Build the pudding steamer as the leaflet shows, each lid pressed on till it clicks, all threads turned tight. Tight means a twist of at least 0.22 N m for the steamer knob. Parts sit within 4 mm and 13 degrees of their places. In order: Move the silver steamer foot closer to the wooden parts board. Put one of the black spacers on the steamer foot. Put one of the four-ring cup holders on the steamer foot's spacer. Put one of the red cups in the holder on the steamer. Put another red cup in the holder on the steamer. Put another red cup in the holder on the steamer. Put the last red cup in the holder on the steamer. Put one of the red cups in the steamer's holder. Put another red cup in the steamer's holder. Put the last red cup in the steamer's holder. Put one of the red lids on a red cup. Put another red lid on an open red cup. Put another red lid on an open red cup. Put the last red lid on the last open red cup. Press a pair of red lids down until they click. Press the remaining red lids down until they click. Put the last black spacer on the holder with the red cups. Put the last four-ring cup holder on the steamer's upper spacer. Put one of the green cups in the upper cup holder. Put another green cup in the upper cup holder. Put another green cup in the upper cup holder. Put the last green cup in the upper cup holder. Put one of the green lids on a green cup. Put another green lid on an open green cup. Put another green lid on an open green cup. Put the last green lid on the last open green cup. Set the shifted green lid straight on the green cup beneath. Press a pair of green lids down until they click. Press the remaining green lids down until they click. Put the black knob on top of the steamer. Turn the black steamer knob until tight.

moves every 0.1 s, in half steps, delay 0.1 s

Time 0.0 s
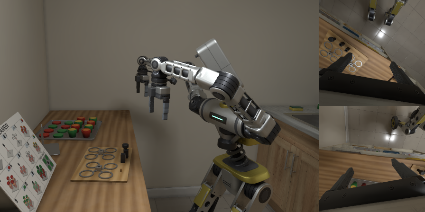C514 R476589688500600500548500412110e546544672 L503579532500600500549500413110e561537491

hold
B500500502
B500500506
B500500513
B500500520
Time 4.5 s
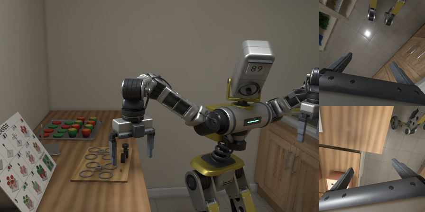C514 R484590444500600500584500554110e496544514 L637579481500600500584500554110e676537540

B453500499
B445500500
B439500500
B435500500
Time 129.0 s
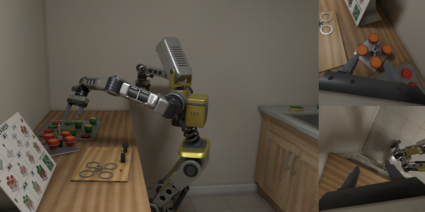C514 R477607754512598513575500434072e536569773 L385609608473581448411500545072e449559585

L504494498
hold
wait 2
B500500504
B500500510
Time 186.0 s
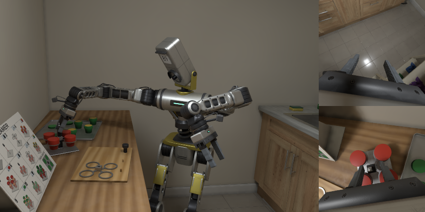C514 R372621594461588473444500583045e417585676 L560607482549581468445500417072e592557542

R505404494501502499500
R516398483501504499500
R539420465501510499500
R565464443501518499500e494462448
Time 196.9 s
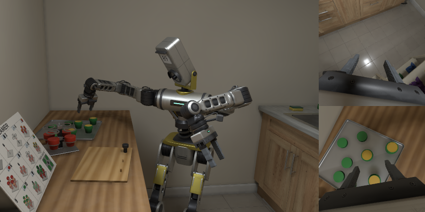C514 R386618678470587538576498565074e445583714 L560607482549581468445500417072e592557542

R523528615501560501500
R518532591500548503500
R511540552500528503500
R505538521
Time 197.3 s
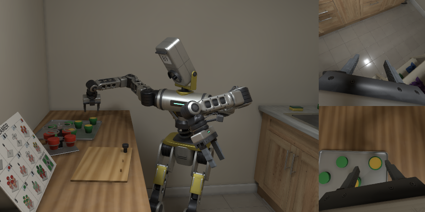C514 R391624701486587548596500528074e456573719 L561607482549581468445500417072e592557542

R502522504501502499500
hold
hold
R500500500
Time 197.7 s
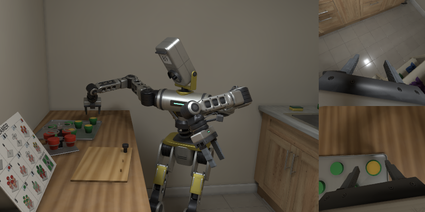C514 R392629704488587549597500524074e456574719 L561607482549581468445500417072e592557542

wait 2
R501520499
R503540497
R501546499
R500540500
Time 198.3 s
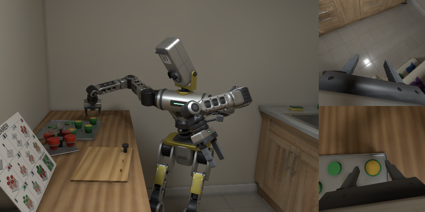C514 R392634704488586549597500524074e456575719 L561607482549581468445500417072e592557542

R500524500
hold
hold
hold
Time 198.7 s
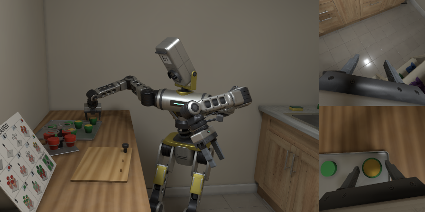C514 R392639704488586549597500524074e455576719 L561607482549581468445500417072e592557542

R500500500499500501478
hold
R500500500500500500500
hold
hold
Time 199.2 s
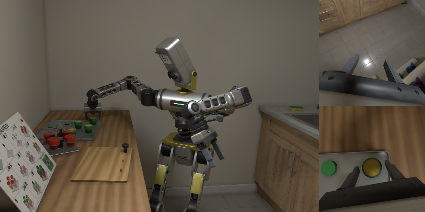C514 R392639704488587548597500524074e455576719 L561607482549581468445500417072e592557542

hold
hold
hold
R499484499e501504501
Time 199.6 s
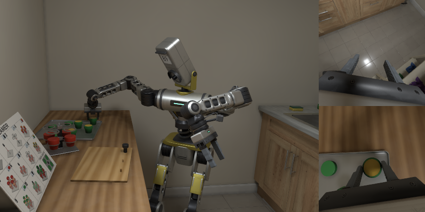C514 R392639704488587548597500524054e455576719 L561607482549581468445500417072e592557542

R500458494e506496503
R495438470500496500500e491492495
R488430431500490500500e470476480
R481436400500486500500e448452459
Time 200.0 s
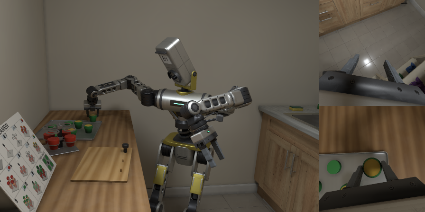C514 R391631701487587548597500525054e455575719 L561607482549581468445500417072e592557542

R479446385500484500500e439436442
R479454379500482500500e437440433
R479458376500482500500e437454427
R478458378500482500500e441462423
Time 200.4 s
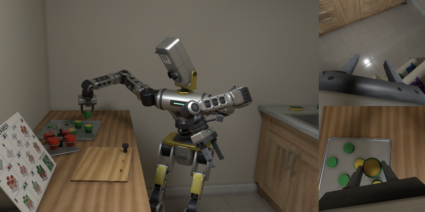C514 R387619678482587546593500536054e443564708 L561607482549581468445500417072e592557542

R478456378500482500500e445466418
R479458385500482500500e448484421
R481464397500484500500e451512432
R482466409499486501500e453532439
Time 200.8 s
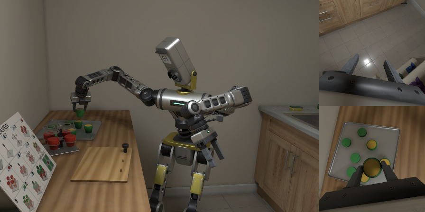C514 R383610653477587544588500548054e430557691 L561607482549581468445500417072e592557542

R485468420499488501500e461526442
R487472430499490501500e480488443
R488474431499490501500e498450438
R486470424499490501500e505436428
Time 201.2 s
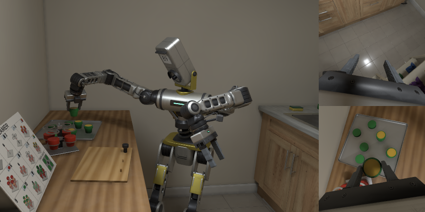C514 R380604635473587542584499555054e423561679 L560607482549581468445500417072e592557542

R483464404500486500500
R481458386500482500500
R481456375499482501500
R481456372499482501500
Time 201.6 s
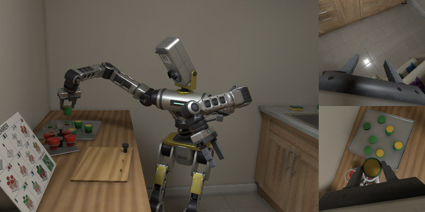C514 R376597616469587540578499562054e424548659 L560607482549581468445500417072e592557542

R478464372499480501500
R479484376499480501500
R484532400499484501500
R488572431499490501500
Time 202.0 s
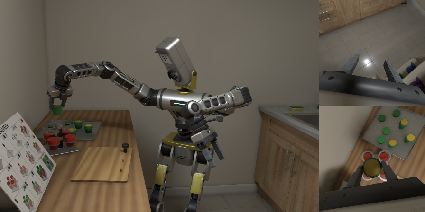C514 R372590590465587535569499572054e429546632 L561607482549581468445500417072e592557542

R492578468
R495560490
R499534501e490514507
R499516501
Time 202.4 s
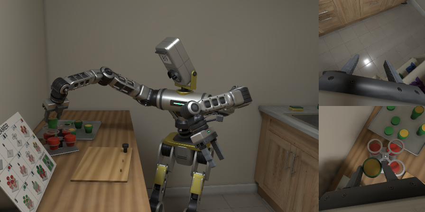C514 R370605580463587533566500575054e428552623 L560607482549581468445500417072e592557542

hold
R501500499
hold
R500500500
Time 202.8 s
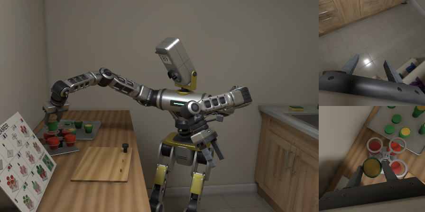C514 R370607581463587533566500575054e428554624 L561607482549581468445500417072e592557542

hold
hold
R500516503
R499534504
R497540503
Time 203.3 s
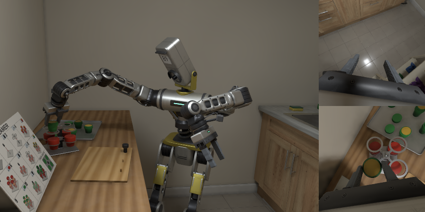C514 R370609581463587533566500575054e427554624 L561607482549581468445500417072e592557542

R499536501
R500528500
R500518500
R500508500
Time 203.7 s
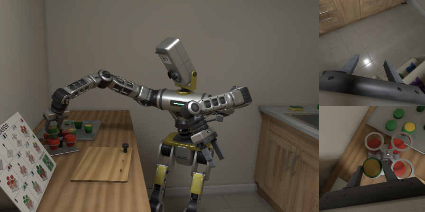C514 R370616581463587533566500575054e426556624 L561607482549581468445500417072e592557542

hold
R500500500
hold
R500500500500498500520
hold
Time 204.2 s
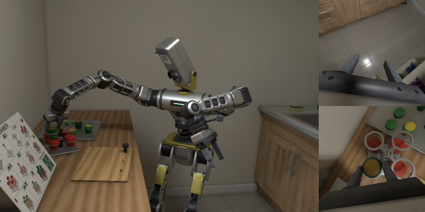C514 R370617581462587533566500575071e426556624 L561607482549581468445500417072e592557542

hold
hold
R500496500
R501472501
R503444506500502500500
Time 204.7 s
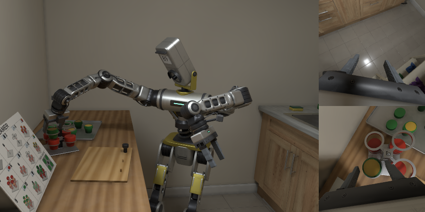C514 R370617581462587533565500576074e426556624 L561607482549581468445500417072e592557542

R509420531499504499500
R517416560497508497500
R527446594496512496500e485466609
R533488616496516496500e477490635
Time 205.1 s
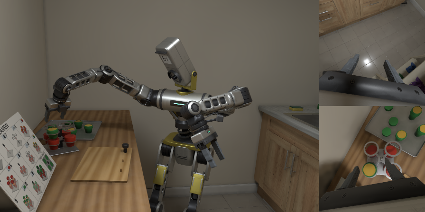C514 R372602587464587533568500574074e427549632 L561607482549581468445500416072e592557542

R535516626496516496500
R536526622496516496500
R533524597497512494500e486550611
R523520574498510496500e487562581
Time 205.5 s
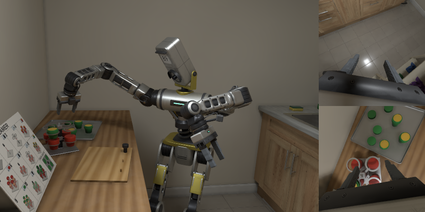C514 R379603612470590532575502566074e423550661 L561607482549581468445500417072e592557542

R519516565498508496500e491564568
R519514562498508496500e500548561
R519514562499508499500e513522556
R519514562499508499500e527488553
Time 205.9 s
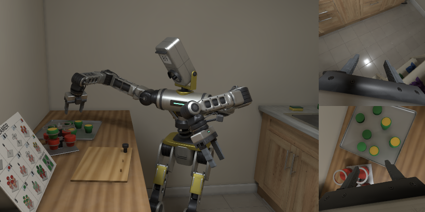C514 R384606627474591531579501562074e421563677 L561607482549581468445500416072e592557542

R517512560498508496500e538460550
R520514563498510496500e548442545
R525520584497512497500e565438556
R533530605496514496500e578452568
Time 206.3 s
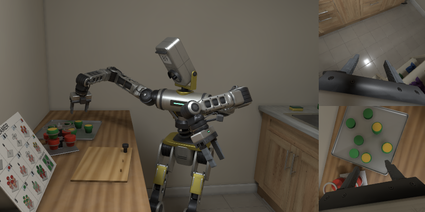C514 R388609639477592532582501557074e429556688 L561607482549581468445500416072e592557542

R531554604494512495500
R527578583496510496500
R514580549
R506566520501504499500
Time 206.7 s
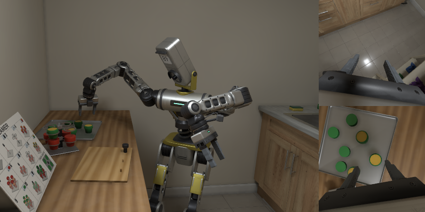C514 R394620660482594530587501550074e443550701 L561607482549581468445500417072e592557542

R500540506
R501518501
hold
R500500500
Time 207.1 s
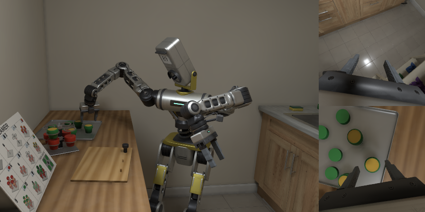C514 R395630662483594530588500548074e442551701 L560607482549581468445500417072e592557542

hold
hold
R497518500
R496538502
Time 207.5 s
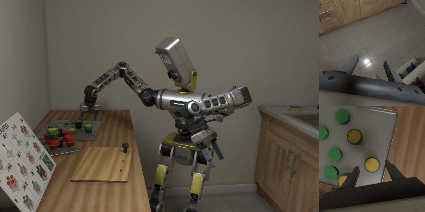C514 R395630662483594530588500548074e442551701 L561607482549581468445500417072e592557542

R496546502
R499540501
R500524500
hold
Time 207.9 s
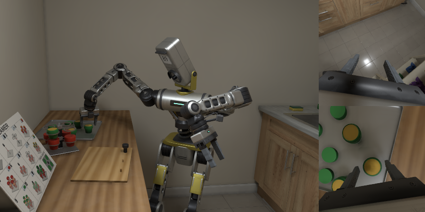C514 R394638662483594530588500548074e439553699 L560607482549581468445500417072e592557542

hold
hold
R500500500500500500478
hold
hold
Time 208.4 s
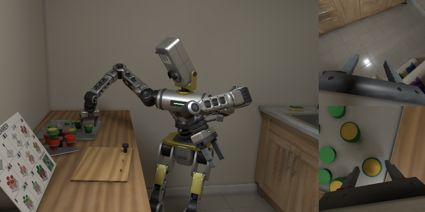C514 R394639662483594530588500548065e439554699 L561607482549581468445500417072e592557542

hold
R500484500
R499458499
R495426490499492501500e522488515
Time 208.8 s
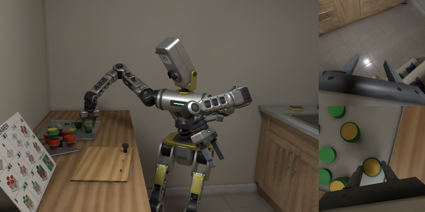C514 R394638662484594530588500548054e439553699 L560607482549581468445500417072e592557542

R489400476499478501500
R483392454499456499500
R472402427501434499500
R465424406501416499500
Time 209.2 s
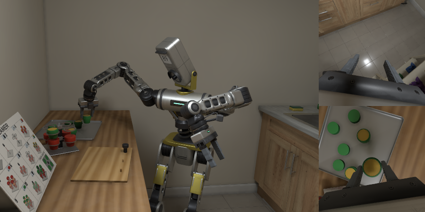C514 R392619657478594526578501562054e443551701 L561607482549581468445500417072e592557542

R459448395500404500500
R460464391500400500500
R460474388500398500500
R463478388499398499500
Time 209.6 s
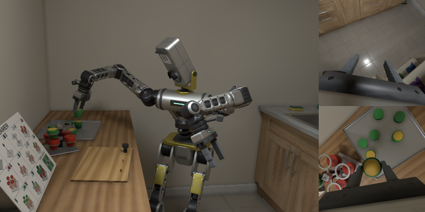C514 R383606633466594505514499599054e432558694 L561607482549581468445500417072e592557542

R466480391497400500500e443566449
R472492407499416501500
R483518440499444501500
R491528469499470501500
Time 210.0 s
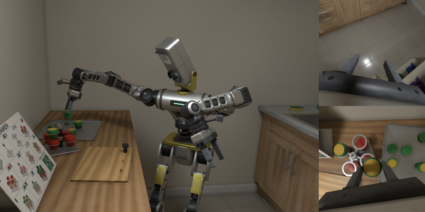C514 R377603614470594485456500590054e423568686 L561607482549581468445500417072e592557542

R497518489
R500508497
R500504500
hold
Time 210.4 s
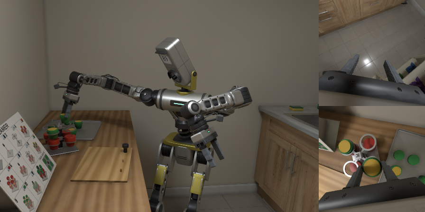C514 R376607610472594481444500583054e422571684 L561607482549581468445500417072e592557542

R500500500
hold
hold
R501516499
R501534499
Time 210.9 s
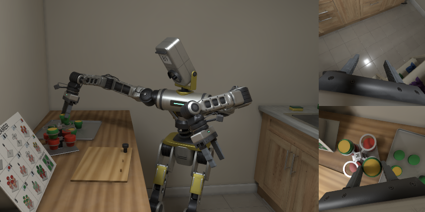C514 R376608610471594480444500583054e422571684 L561607482549581468445500417072e592557542

R501540499
R500536500
R500528500
R500518500
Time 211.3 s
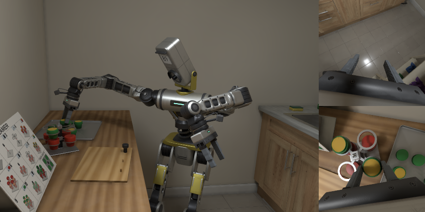C514 R376616609471594481444500583054e423570685 L561607482549581468445500417072e592557542

R500508500
hold
hold
R500500500500500500520
hold
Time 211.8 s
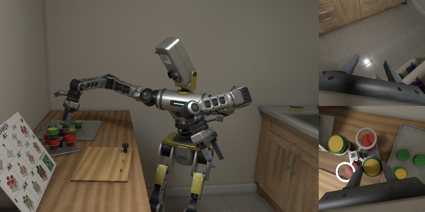C514 R376617609471594481444500583054e423570685 L561607482549581468445500417072e592557542

hold
hold
R500498500
R501476501
R500454508500502500500
